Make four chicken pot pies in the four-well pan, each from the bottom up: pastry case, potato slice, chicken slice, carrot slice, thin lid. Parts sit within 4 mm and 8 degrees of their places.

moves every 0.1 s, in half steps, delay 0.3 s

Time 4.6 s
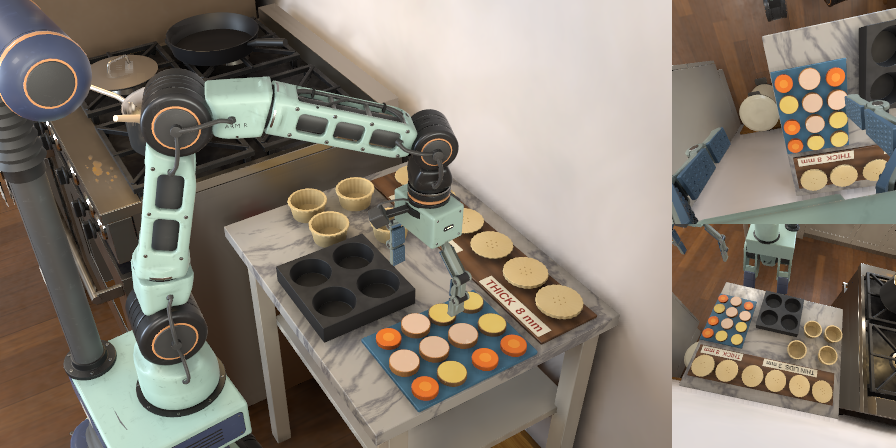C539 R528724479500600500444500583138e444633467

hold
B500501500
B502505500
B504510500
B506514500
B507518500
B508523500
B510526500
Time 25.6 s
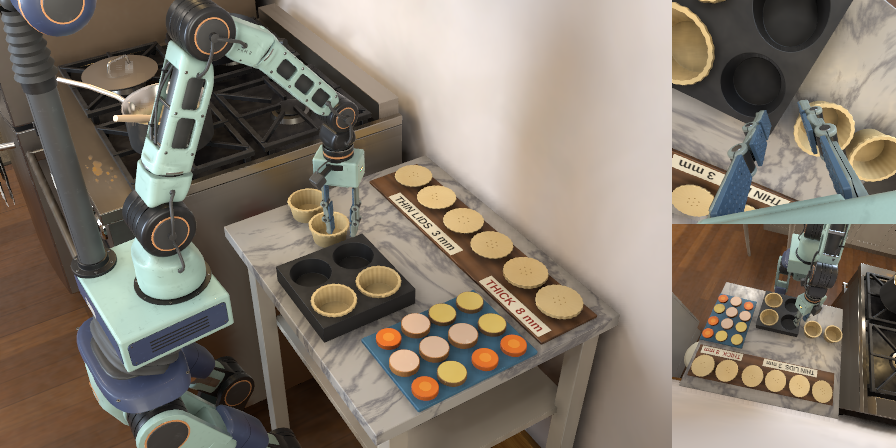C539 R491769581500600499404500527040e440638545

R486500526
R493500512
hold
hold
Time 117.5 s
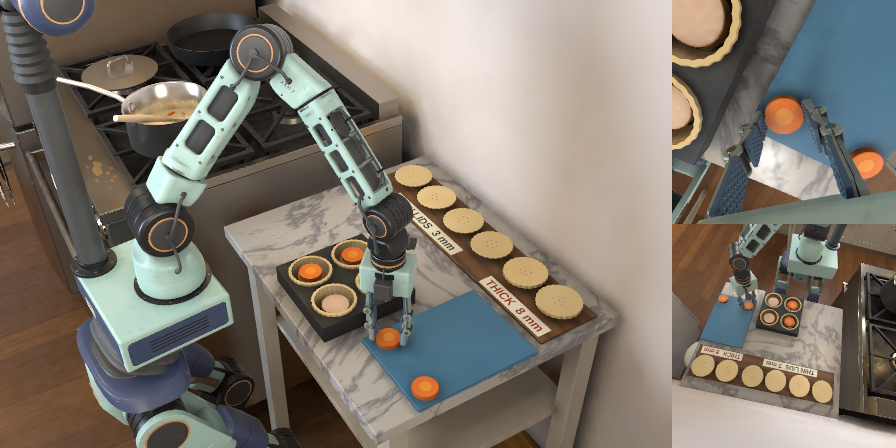C539 R514783512500600500596500474047e463651547

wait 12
R500488500
R499472504e482490509
R498452517
R495442535
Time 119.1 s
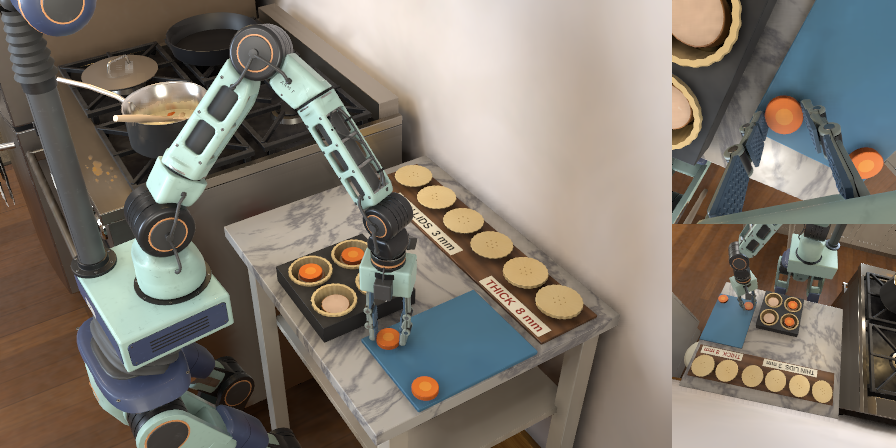C539 R514783512500600500596500474046e463651547

R493454558
R490474579
R488490594
R487498599
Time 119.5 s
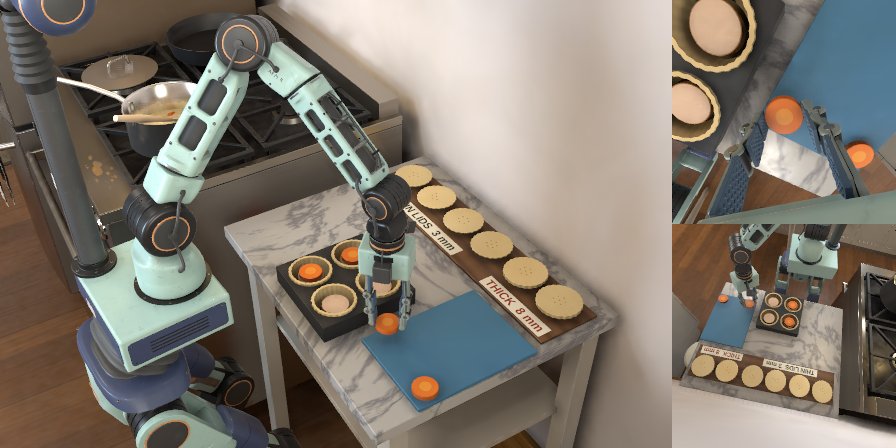C539 R514772517500600500596500473046e453645551

R491500583
R493500566
R495500543
R498500521
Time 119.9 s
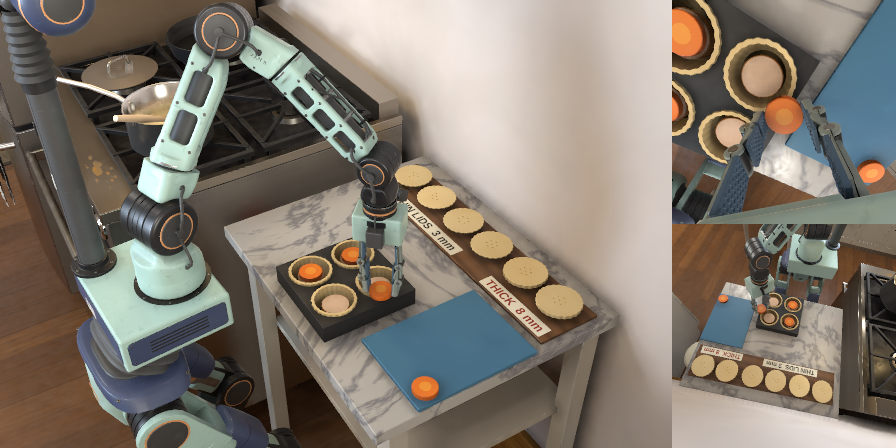C539 R511770535500600500596500474046e447644556

R500500506
hold
hold
R502510499
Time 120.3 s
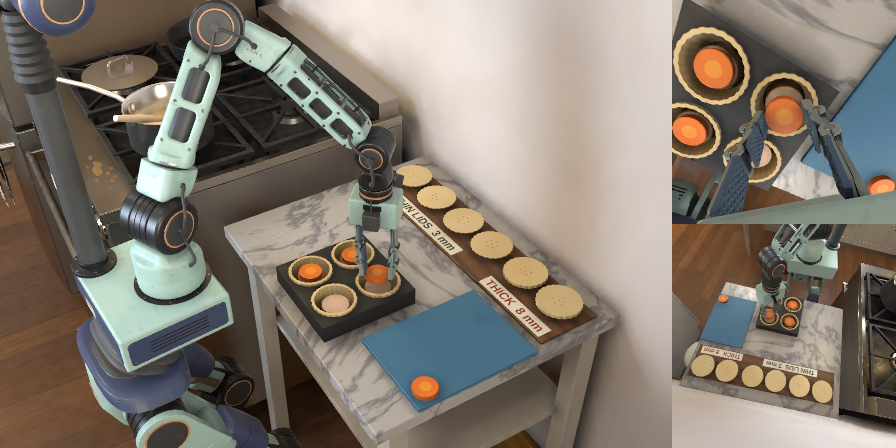C539 R510770545500600499596500473046e444644560

R502522499
R500528500
R500524500
R500518500
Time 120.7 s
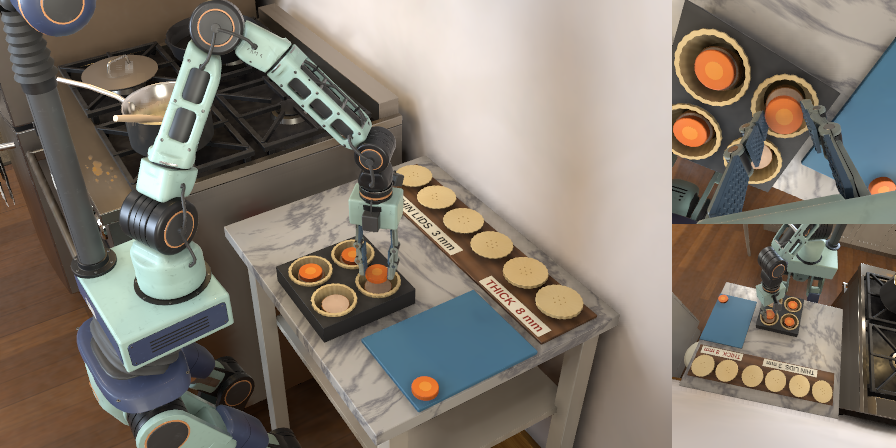C539 R510771545500600500596500474046e446645560

R500512500500500500504
hold
hold
hold
